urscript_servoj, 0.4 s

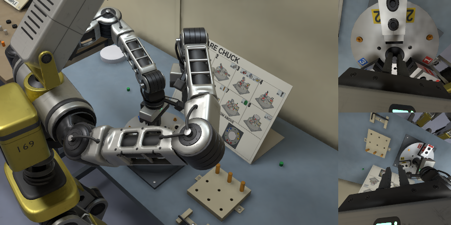R joints 129 55 -101 113 -61 100 14, 360 -221 316, 0 1 -100, -70 71 0, 20. L joints 96 3 -104 100 -86 76 -149, 339 -61 96, 0 0 -100, -91 -42 0, 13. Torso joints 415. Base. Camera -145 -853 1032, 41 61 -68, 82 -57 -1
servoj([2.2504, 0.9546, -1.7672, 1.9719, -1.0671, 1.7484, 0.2451]) # right
rq_move(209) # right
servoj([1.6723, 0.0547, -1.8102, 1.7453, -1.5095, 1.3242, -2.6044]) # left
rq_move(225) # left
set_torso([0.415])
set_base([0.000, 0.000, 0.0000])

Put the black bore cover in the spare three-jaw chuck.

rq_move(195) # left
set_base([0.000, 0.000, 0.0001])
